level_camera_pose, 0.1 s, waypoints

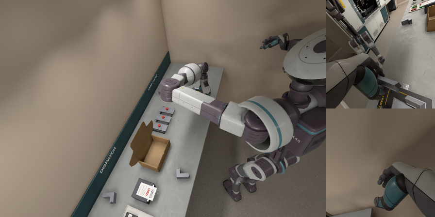R 656 836 1204, -69 54 49, 58 0 81, 42, tips 22 27 153, 34 90 154, 9 89 154. L 158 1085 952, -10 99 8, -39 -11 91, 24, tips 22 -36 153, 34 -81 155, 9 -79 155. Base. Camera 1204, -13 77 62, 99 17 0
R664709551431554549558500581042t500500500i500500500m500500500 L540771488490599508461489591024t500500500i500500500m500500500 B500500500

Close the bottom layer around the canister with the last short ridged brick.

R664709550432554549558500581043 L539772488490599508461489591009t502469489i497516495m500517492
